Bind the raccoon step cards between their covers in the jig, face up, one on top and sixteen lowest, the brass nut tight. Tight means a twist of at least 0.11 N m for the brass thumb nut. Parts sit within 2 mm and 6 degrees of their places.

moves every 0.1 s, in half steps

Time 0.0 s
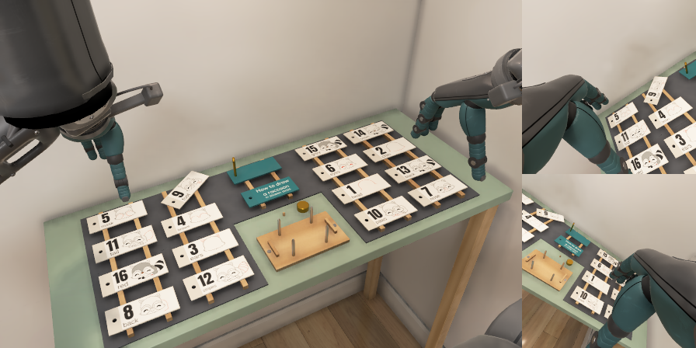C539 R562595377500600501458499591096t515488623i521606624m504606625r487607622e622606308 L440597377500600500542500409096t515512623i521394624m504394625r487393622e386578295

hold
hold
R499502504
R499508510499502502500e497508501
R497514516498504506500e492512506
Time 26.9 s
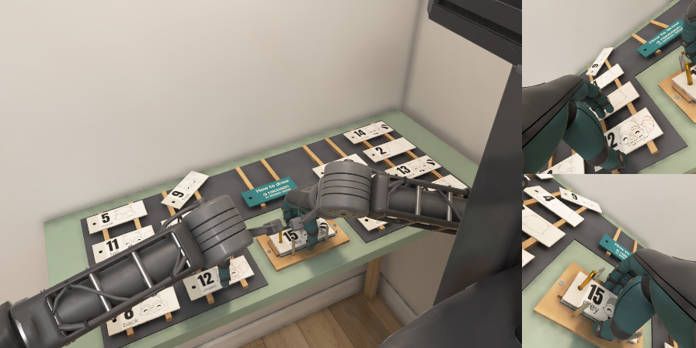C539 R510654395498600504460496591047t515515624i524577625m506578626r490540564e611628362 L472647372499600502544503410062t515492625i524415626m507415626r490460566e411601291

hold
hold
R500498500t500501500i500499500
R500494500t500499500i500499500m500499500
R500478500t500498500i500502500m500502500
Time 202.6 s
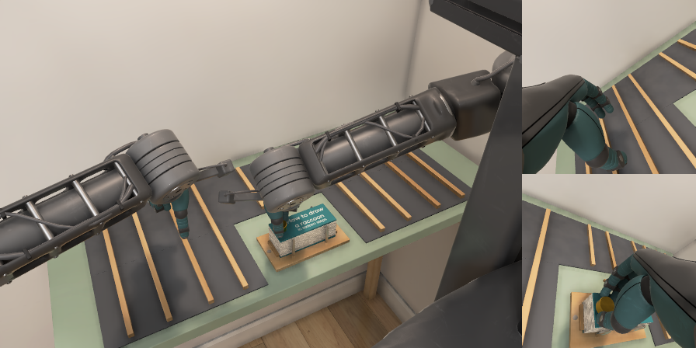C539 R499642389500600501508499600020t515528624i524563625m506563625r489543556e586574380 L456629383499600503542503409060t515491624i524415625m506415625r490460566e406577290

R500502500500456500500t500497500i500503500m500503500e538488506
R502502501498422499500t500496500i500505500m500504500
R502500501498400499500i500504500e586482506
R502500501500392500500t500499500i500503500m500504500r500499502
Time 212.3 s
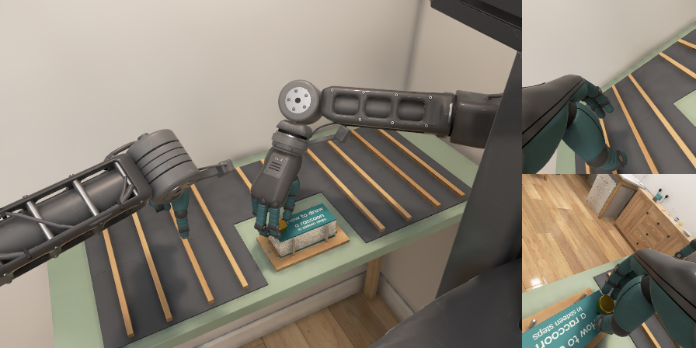C539 R500642389499600499453499412031t515523624i524569625m506570625r490540566e593590379 L456629383499600503542503409060t515491624i524415625m506415625r490460566e406577290

R499498497503390499500e384472482
R500498500503390499500
R499500502504390499500
R499500502505390497500e401474463
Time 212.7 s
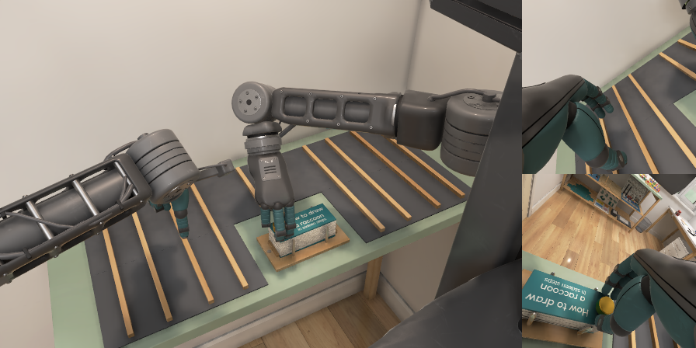C539 R500642389498600499527499404031t515523624i524569625m506570625r490540566e571587375 L456629383499600503542503409060t515491624i524415625m506415625r490460566e406577290

R499498502505390497500
R501496503505390497500e438464472
R501498503505410497500e462462482
R503498505503450497500
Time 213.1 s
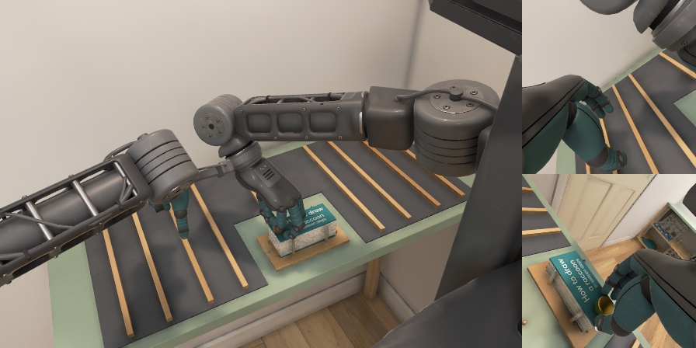C539 R500642389499600500581500442031t515523624i524569625m506570625r490540566e558580369 L456629383499600503542503409060t515491624i524415625m506415625r490460566e406577290

hold
R501500503
hold
R500500500502500501500t500504500i500496500m500495500
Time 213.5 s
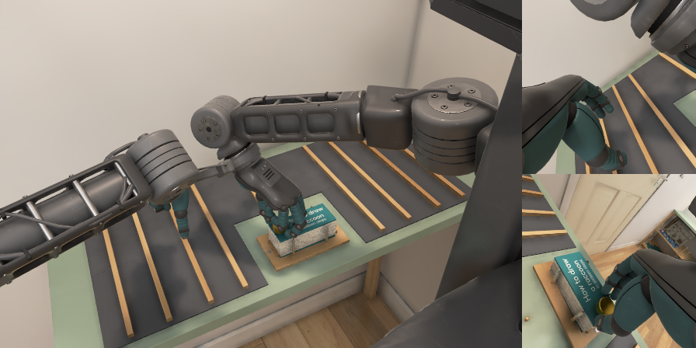C539 R500642389500600500583500444031t515523624i524569625m506570625r490540566e557580368 L456629383499600503542503409060t515491624i524415625m506415625r490460566e406577290

hold
Ri500496500m500495500
R500500500t499503500i500496500m500495500
Rt499500500i500496500m500495500
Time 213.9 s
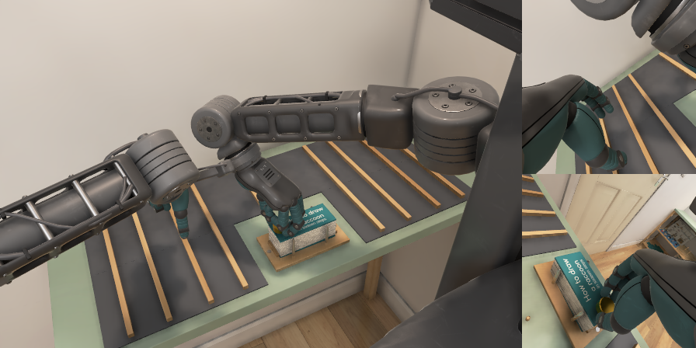C539 R500642389500600500583500444022t515527624i524564625m506564626r490540566e558579369 L456629383499600503542503409060t515491624i524415625m506415625r490460566e406577290

Rt500498500i500496500m500500499
Ri500496500m500500499
Rt500502500i500500499m500498499
Rt500507499i499498499m500495499r500500499
Rt501511498i499496498m500493498r500500497
Rt500507498i499497499m500495498
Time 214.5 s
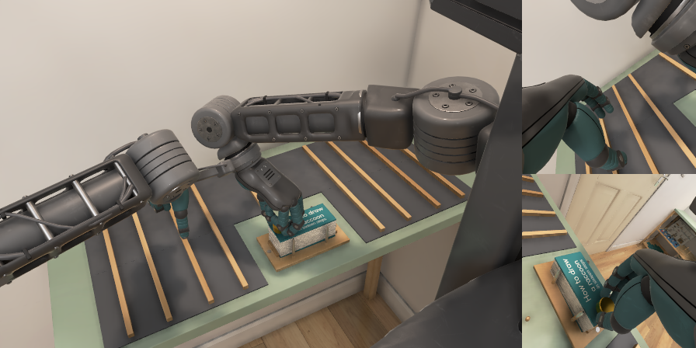C539 R500642389500600500583500444019t515528624i523562625m506563625r490540564e558579369 L456629383499600503542503409060t515491624i524415625m506415625r490460566e406577290

Ri500497499r500500497
R498500499500514500500t500506499r500500497
R498500499500546500500
R500500500500574500500r500501497
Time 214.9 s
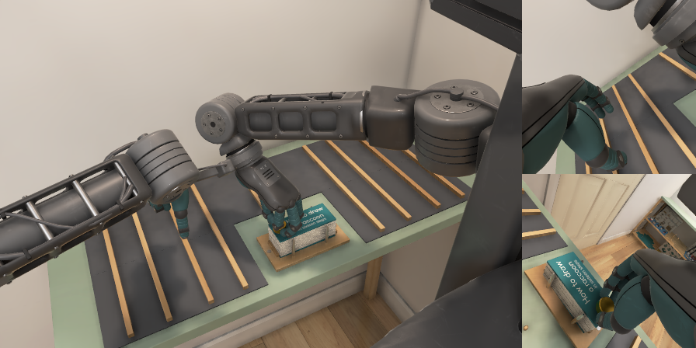C539 R500642389500600500575500434020t515527624i524562625m506563625r490540561e558580369 L456629383499600503542503409060t515491624i524415625m506415625r490460566e406577290

R500502500500586500500e541512521
R500502500499586502500t501507498m500494498r500501497
R500500500499584502500t501508498i499497499r500501497
R500502500499584502500t501509498i499496499m500493498e576508530
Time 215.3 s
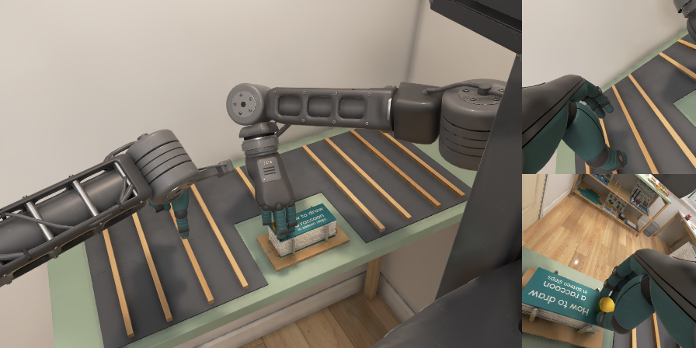C539 R500642389500600501517501402019t515528624i524562625m507563625r490542557e569583374 L456629383499600503542503409060t515491624i524415625m506415625r490460566e406577290

R500502500498586499500t501510498r500501498
R499502502497586501500r500501499e586500525
R499502502499586502500
R500500500499586502500
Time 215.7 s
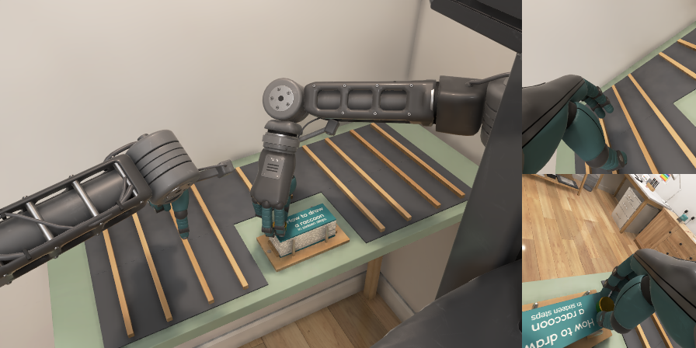C539 R500642389500600500466500406019t515528624i524562625m507563625r490543556e586583379 L456629383499600503542503409060t515491624i524415625m506415625r490460566e406577290

R500502500499586502500
R499502502499586502500e582486507
R499502502500584500500
R501500503500584500500
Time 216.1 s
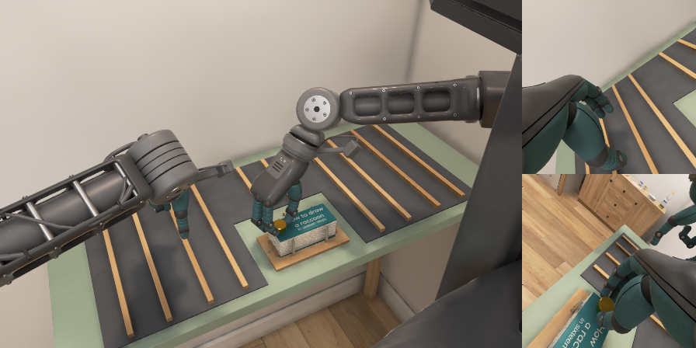C539 R500642389500600500414500448019t515528624i524562625m507563625r490543556e602581381 L456629383499600503542503409060t515491624i524415625m506415625r490460566e406577290

R502500501499582502500e552454500
R500500500501578503500e530432497
R500500500499570502500
R500500500499562502500e498424493
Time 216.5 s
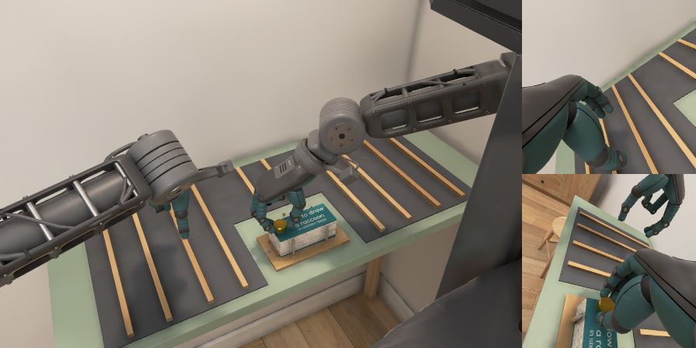C539 R499642389499600501400499498019t515528624i524562625m507563626r490543556e609569380 L456629383499600503542503409060t515491624i524415625m506415625r490460566e406577290

R500500500500560500500e494442494
R501502498498558499500e494482498
R501502498498558499500e503526503
R501502498498566499500e505546506
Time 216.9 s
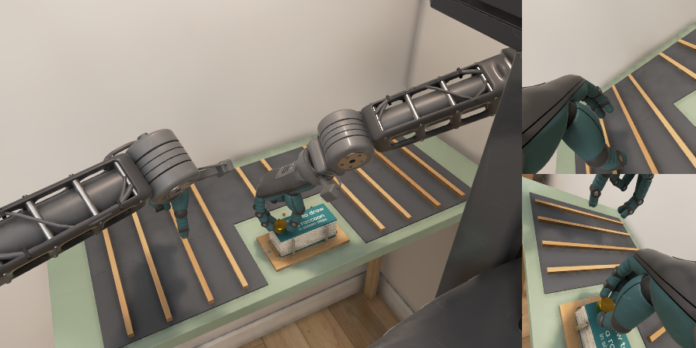C539 R499642389499600501406499533019t515528624i524562625m507563626r490543556e609564380 L456629383499600503542503409060t515491624i524415625m506415625r490460566e406577290

R500502500500576500500t503510498m499492497
R500502500500584500500
R500502500500586500500e444512504
R498502499500586500500
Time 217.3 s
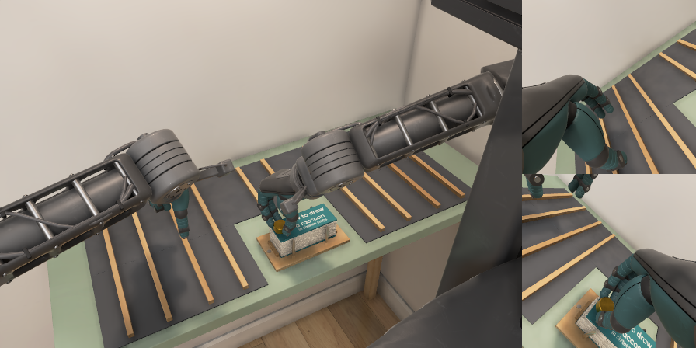C539 R500642389499600501443499582019t516528624i524562625m506562625r490543556e604570381 L456629383499600503542503409060t515491624i524415625m506415625r490460566e406576290

R498502499501586498500e425508499
R500502500501588498500
R500502500501588498500e423514493
R501502498500570500500
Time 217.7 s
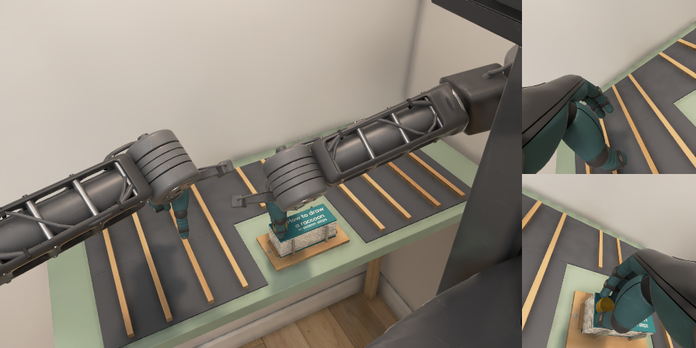C539 R499642390499600501499499600019t516527624i524561625m506562625r490543556e590572380 L456629383499600503542503409060t515491624i524415625m506415625r490460566e406576290

R499502497499536497500
hold
R501502498499502497500t500510497m500494497
hold
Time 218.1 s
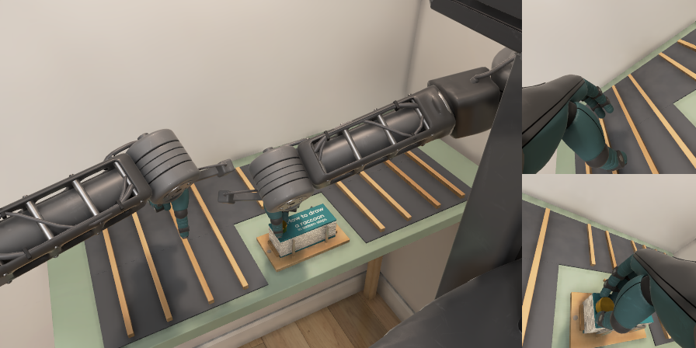C539 R499642390500600501509499600019t516528624i524562625m506562625r490543556e585573380 L456629383499600503542503409060t515491624i524415625m506415625r490460566e406577290

R501502498500500500500
Rt500505499i500498500m500496499
R501502498500496500500t500500501i500499500m500499500
R501502498500474500500t500498500i500502500m500502500
R500502500500438500500t500496500i500504500m500504500e555482507
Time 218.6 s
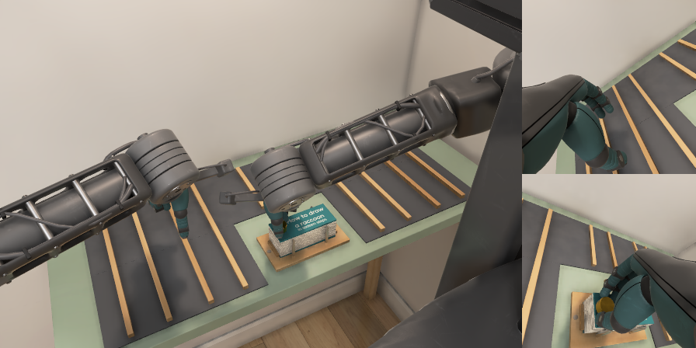C539 R499642389500600501502499600021t516527625i524563625m506564626r490543556e587573380 L456629383499600503542503409060t515491624i524415625m506415625r490460566e406577290

R502502501500408500500t500495500i500505500m500504500
R502498501500396500500t500497500e589484505
R501496503500392500500t500499500i500503500m500504500r500498504
R499496502499394502500t500501500r500499505e570486497
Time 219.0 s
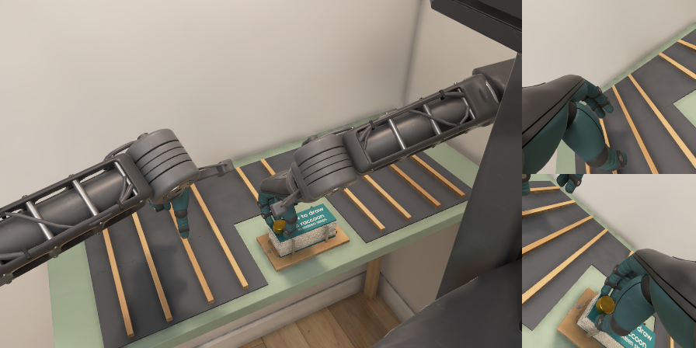C539 R499642389500600501438499579030t516523624i524568625m506568626r490542557e603569381 L456628383499600503542503409060t515491624i524415625m506415625r490460566e406576290

R499500502499402502500r500499505e548472494
R499498502499418502500i500501500r500499506
R499496504499430502500
R499498504499436502500r500499504
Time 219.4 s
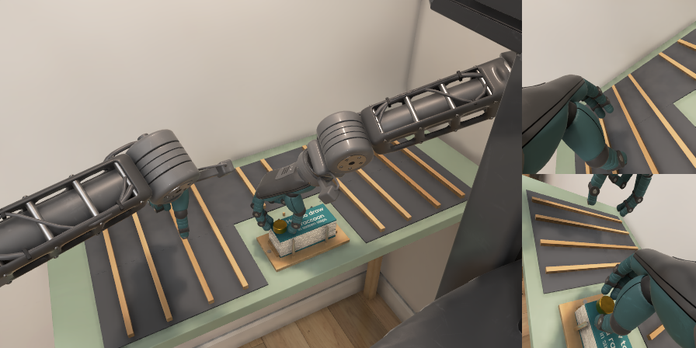C539 R499642389500600501404500530031t516524624i524569625m506570626r490540564e609566380 L456629383499600503542503409060t515491624i524415625m506415625r490460566e406577290

R499498504499438502500
R499500502500438500500e505560504
R500500500500438500500e501582503
R501502498500430500500t499500500e485600500
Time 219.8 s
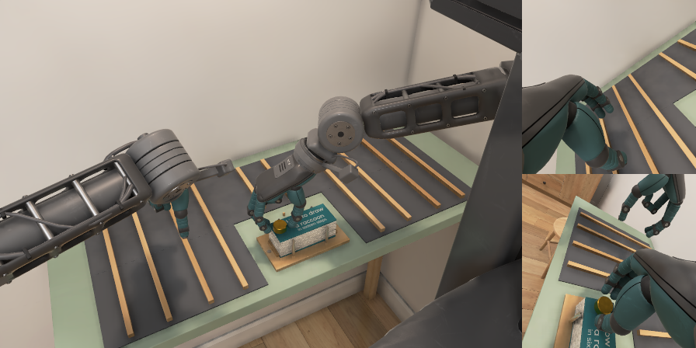C539 R499642389499600500401499486031t516524624i524569625m506570626r490540566e610576380 L456629383499600503542503409060t515491624i524415625m506415625r490460566e406577290

R501502498500416500500e461594496
R500502500500404500500
R498502499502396501500
R498500499503392499500
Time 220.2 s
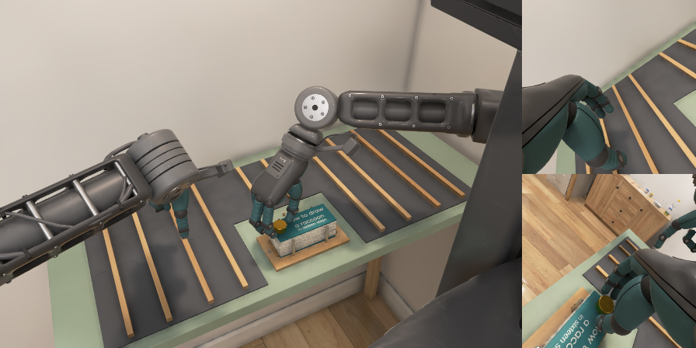C539 R500642389499600500429499430031t515524624i524569625m506570626r490540566e599590380 L456629383499600503542503409060t515491624i524415625m506415625r490460566e406577290

R499500497503390499500e386492489
R498498499501390498500e382472482
R500498500503390499500
R501498503503390497500
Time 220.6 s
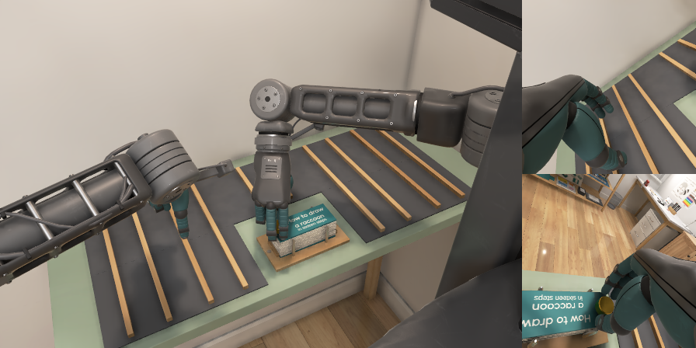C539 R500642389498600499497499400031t515524624i524569625m506570626r490540566e576587376 L456629383499600503542503409060t515491624i524415625m506415625r490460566e406577290

R502500501503390497500
R499498502505390497500e417474464
R501498503504390499500e439462473
R501498504505406497500e460458479
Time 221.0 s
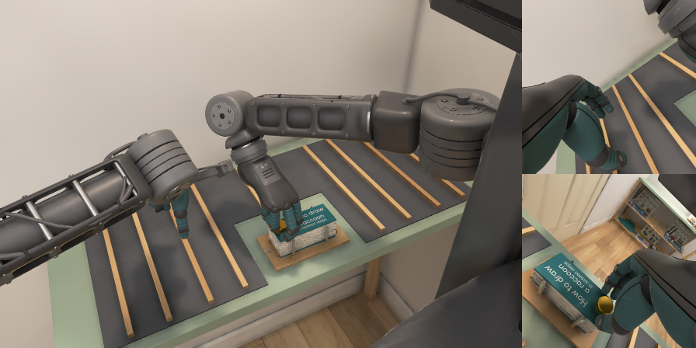C539 R500642389499600499567500426031t515524624i524569625m506570626r490540566e560583370 L456629383499600503542503409060t515491624i524415625m506415625r490460566e406577290

R501498503503446497500
hold
R501500503
R499500502502500501500
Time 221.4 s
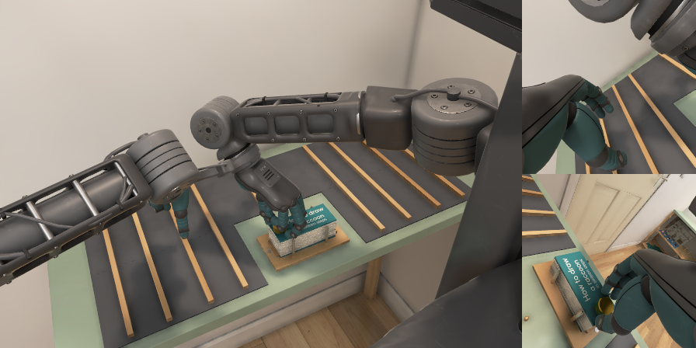C539 R500642389500600500583500444031t515524624i524569625m506570626r490540566e557580368 L456629383499600503542503409060t515491624i524415625m506415625r490460566e406577290

hold
hold
Rt500505500i500496500m500495500
hold
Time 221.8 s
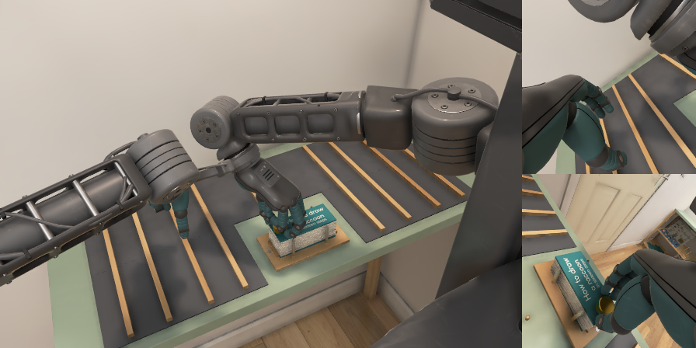C539 R500642389500600500583500444026t515526624i524568625m506568626r490540566e557580368 L456629383499600503542503409060t515491624i524415625m506415625r490460566e406577290

Rt500505500i500495500m500495500
Rt500502500i500495500m500494500
Rt500499500i500495500m500495500
Rt500501500i499500500m500499500
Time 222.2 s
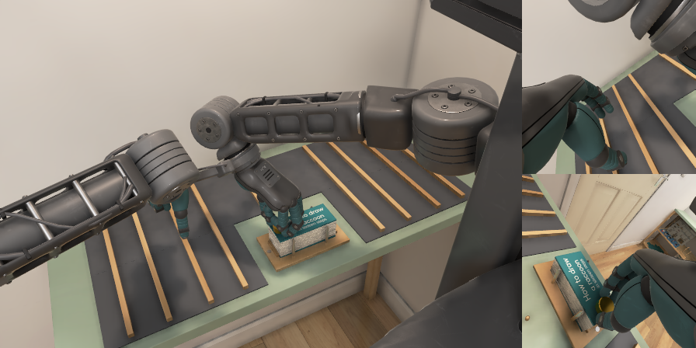C539 R500642389500600500583500444021t515526625i524563626m506563626r490540566e557580368 L456629383499600503542503409060t515491624i524415625m506415625r490460566e406577290

Rt501507498i499499499m500498498
Rt501512497i499498499m500497498r500500497
Rt501513496i500495498m500494497
Rt501512497
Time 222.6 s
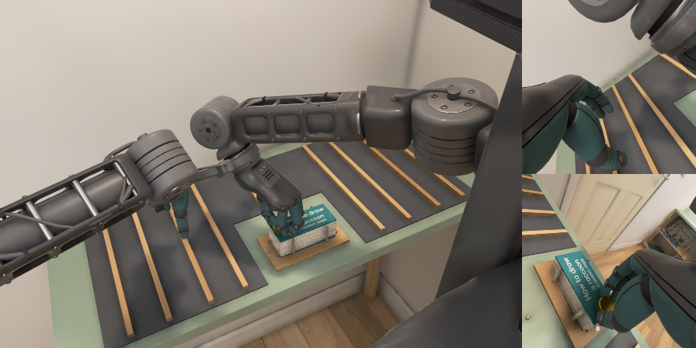C539 R500642389500600500583500444019t515529624i524563625m506564625r490540563e557580368 L456629383499600503542503409060t515491624i524415625m506415625r490460566e406577290

R502500501500512500500r500500497
R502500501500544500500i499495499
R502500501500572500500r500500497
R502500501499584502500e541510523
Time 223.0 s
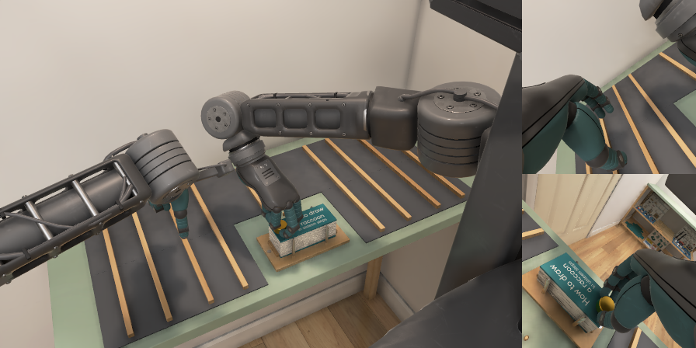C539 R500642389500600501559501420019t514529624i524563625m507564625r490540560e560582370 L456629383499600503542503409060t515491624i524415625m506415625r490460566e406577290

R500502500499586502500r500501497
R500502500499586502500
R501502498497586501500e574510532
R500500500497586501500r500501498
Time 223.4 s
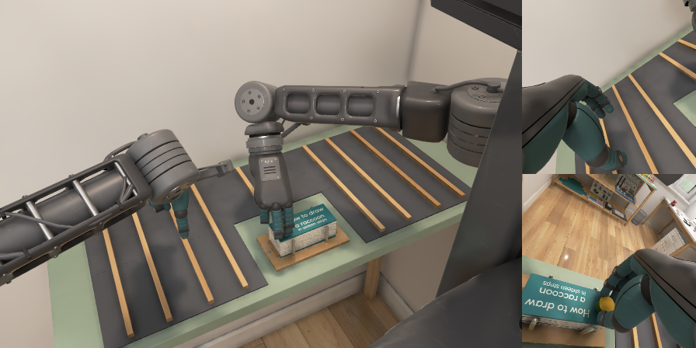C539 R500642389500600501503501400019t514529624i524563625m507564625r490541558e572583376 L456629383499600503542503409060t515491624i524415625m506415625r490460566e406577290

R500500500498584499500
R500502500499584502500e590502522
R500500500499586502500r500501499
R500500500499586502500
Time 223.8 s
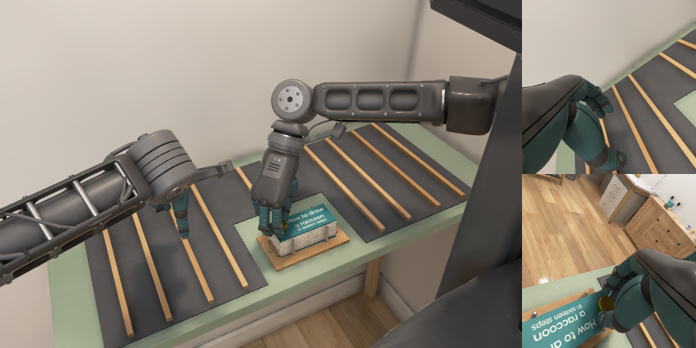C539 R500642389500600500446500416019t514529624i524563625m507564625r490542556e590584380 L456629383499600503542503409060t515491624i524415625m506415625r490460566e406577290

R500500500499586502500e586488506
R500500500499584502500
R500500500499584502500e567466500
R500500500499584502500
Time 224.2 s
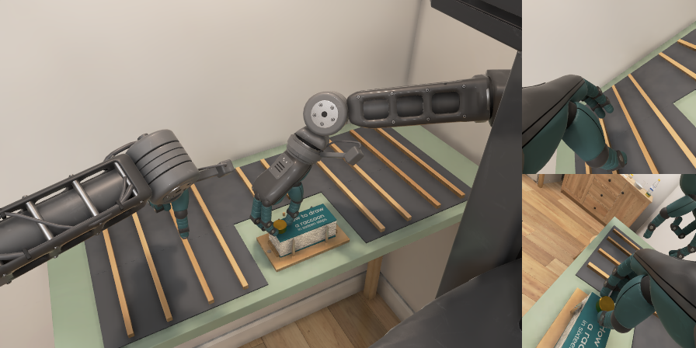C539 R500642389500600501408500460019t514529624i524563625m507564625r490543556e605580381 L456629383499600503542503409060t515491624i524415625m506415625r490460566e406577290

R500500500499580502500e532436498
R498500499499570502500e514426496
R500500500499562502500
R500500500500560500500
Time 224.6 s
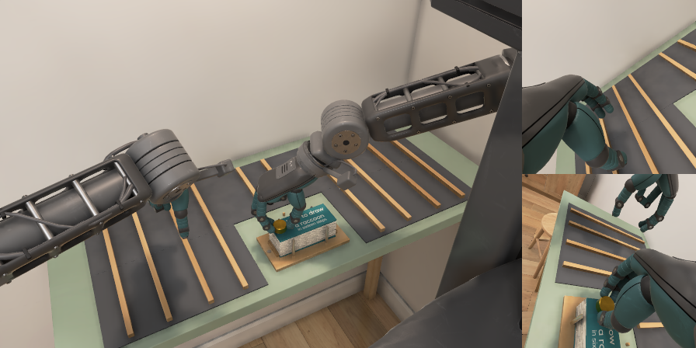C539 R500642389499600501400499508019t514529624i524563625m507564625r490543556e609566380 L456629383499600503542503409060t515491624i524415625m506415625r490460566e406577290

R499500497498560499500e499480497
R499502497498560499500t503511497e503528503
R500502500498566499500e505550506
R500502500500576500500
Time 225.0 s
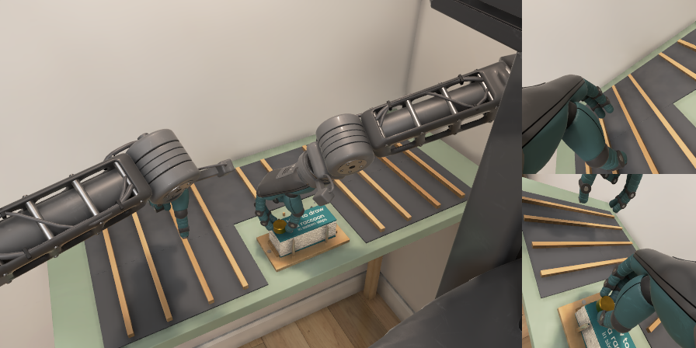C539 R500642389500600500413499550019t515529624i524563625m507564625r490543556e609567380 L456629383499600503542503409060t515491624i524415625m506415625r490460566e406577290

R498502499500584500500
R498502499500588500500e446508504
R500502500500588500500
R500502500501586498500
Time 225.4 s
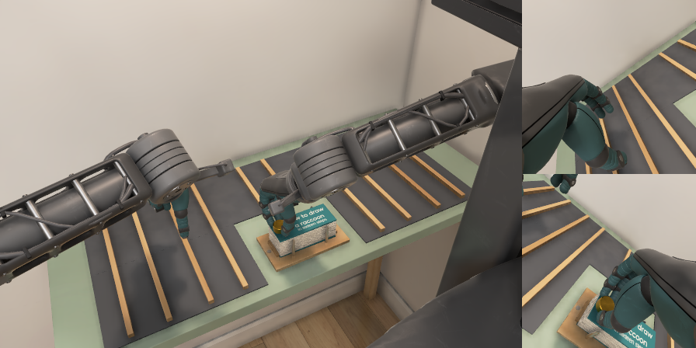C539 R500642389499600501450499586019t515529624i524563625m507564625r490543556e601570381 L456629383499600503542503409060t515491624i524415625m506415625r490460566e406576290

R500502500501586498500e421516496
R500502500501588498500
R500502500501570498500
R500502500499538497500
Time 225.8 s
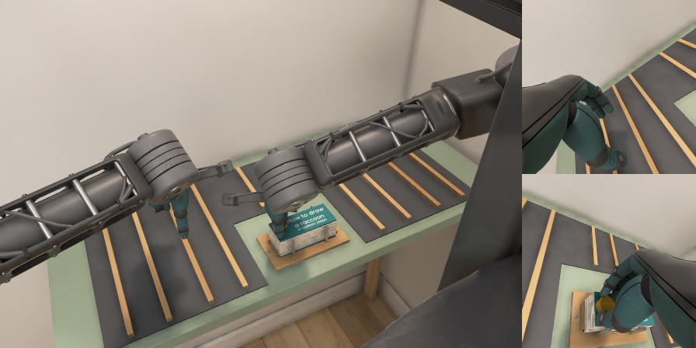C539 R499642389499600501504499600019t515529624i524563625m506564625r490543556e587574380 L456629383499600503542503409060t515491624i524415625m506415625r490460566e406576290

hold
hold
R500502500500500500500
hold
hold
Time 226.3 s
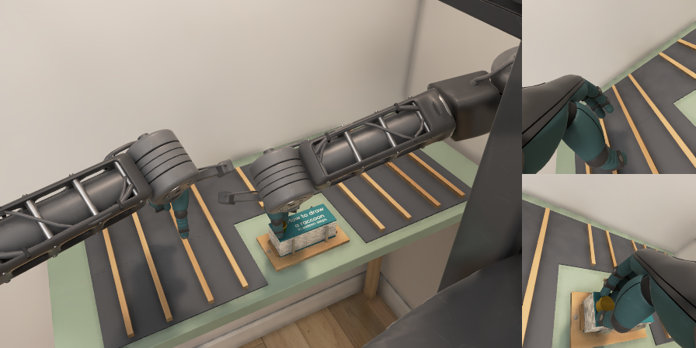C539 R500642389499600501509499600019t515529624i524563625m506563625r490543556e586574380 L456629383499600503542503409060t515491624i524415625m506415625r490460566e406576290

R500500500500498500500t501506499i499497499m500497499
R500502500500490500500t499500500i500499500m500500501
R500502500500456500500t500498500i500502500m500502500
R500502500498420499500t500496500i500505500m500504500e567486508
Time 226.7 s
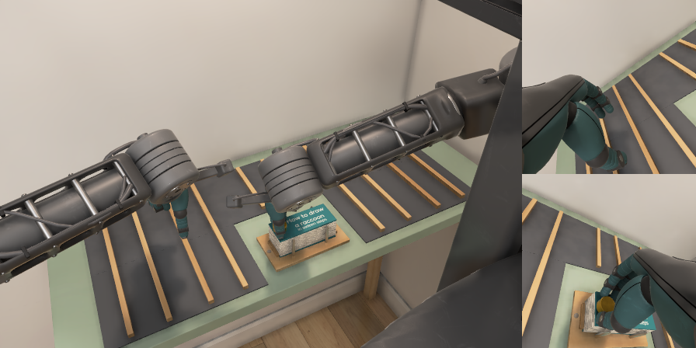C539 R499642389499600501497499600021t515528624i524564625m506565626r490543556e589574380 L456629383499600503542503409060t515491624i524415625m506415625r490460566e406576290

R502500501500398500500t500496500m500504499
R502498501500392500500e585478502
R502500501500394500500t500499500i500502500m500502500r500498504
R500498500499396502500r501497506e558472495
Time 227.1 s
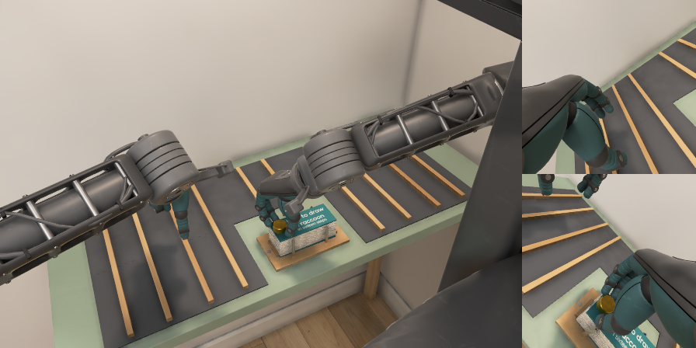C539 R500643389501600501431500573029t515524624i524568625m506569625r490542556e604570381 L456629383499600503542503409060t515491624i524415625m506415625r490460566e406576290

R499496502499410502500m500501500r500498508
R499496504499424502500i500501500
R499498502499434502500r500500504
R499498502499438502500
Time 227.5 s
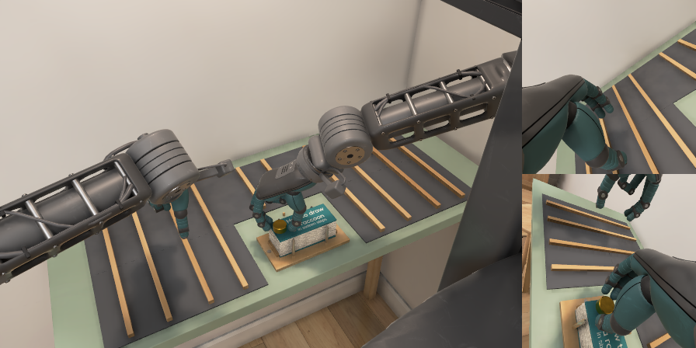C539 R499642389500600501403500524030t515524624i524570625m507570625r490540564e610567380 L456629383499600503542503409060t515491624i524415625m506415625r490460566e406576290

R499498502499438502500
R498500499500438500500r500500501e501566503 Le502500501
R499502497500434500500e496590499
R501502498500422500500e474602496
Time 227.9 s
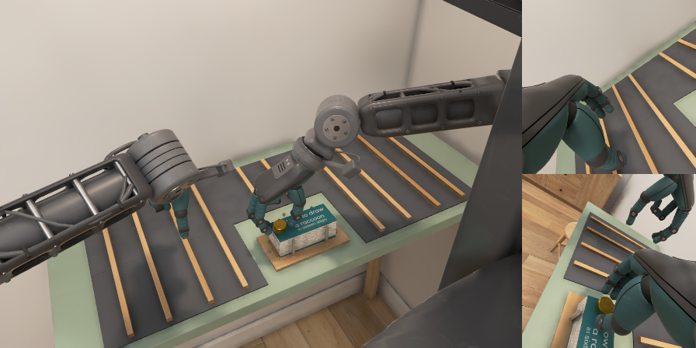C539 R499642389499600500402500481030t515524624i524570625m507570625r490540566e610578380 L456629383499600503542503409060t515491624i524415625m506415625r490460566e406576290

R500502500500410500500
R500502500500400500500
R498498499502394501500
R498500499503390499500
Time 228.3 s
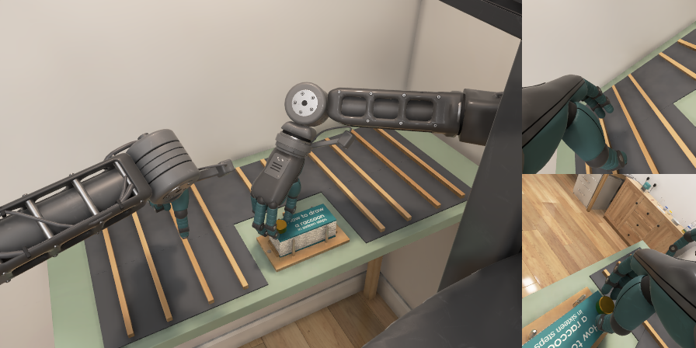C539 R500642389499600500443499418030t515524624i524570625m506570625r490540566e596589379 L456629383499600503542503409060t515491624i524415625m506415625r490460566e406576290

R500500500503390499500e383484486
R500500500503390499500
R502498501503390499500e385472472
R500500500503390497500
